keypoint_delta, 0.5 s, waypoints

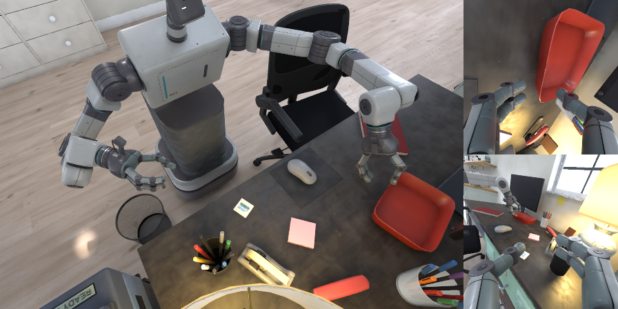R -196 525 302, 96 11 -26, -21 -33 -92, 48, tips 0 -33 146, 12 31 147, -12 31 147. L 435 641 340, 24 81 -54, 68 -53 -50, 48, tips 0 33 146, 12 -31 147, -12 -31 147. Camera 1489, -3 83 56, 100 4 0

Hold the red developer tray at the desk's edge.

R500500500501502504499499496t500500500i500500500m500500500 L526500505501497497496502503t500500500i500500500m500500500
